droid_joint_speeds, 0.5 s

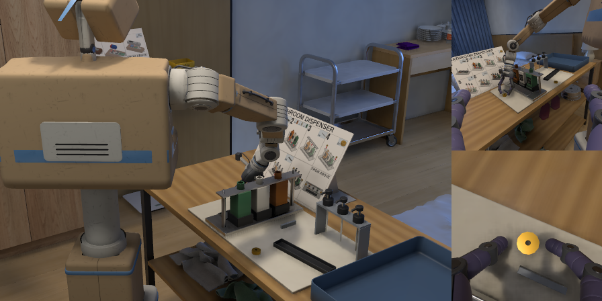R joints 55 47 -90 51 -34 22 132, 463 -379 856, 30 44 -85, 82 -57 -1, 43, tips 0 -30 146, 0 29 147. L joints 44 49 -45 85 -63 53 113, 365 152 1161, -13 -99 -7, -99 14 -7, 126, tips 0 75 146, 0 -74 147. Torso joints 652. Base. Camera -1429 -368 1784, 93 2 -37, 2 -100 0

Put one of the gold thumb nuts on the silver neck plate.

[-0.02, -0.08, -0.02, -0.13, 0.03, 0.05, -0.02, 0.72, 0.000, 0.012, 0.000, 0.000, -0.012, -0.001, 0.00, 0.00, 0.00, 0.00, 0.00, 0.00, 0.00, 0.00, 0.000, 0.000, 0.000, 0.000, 0.000, 0.000, 0.000, 0.000, 0.000, 0.000]
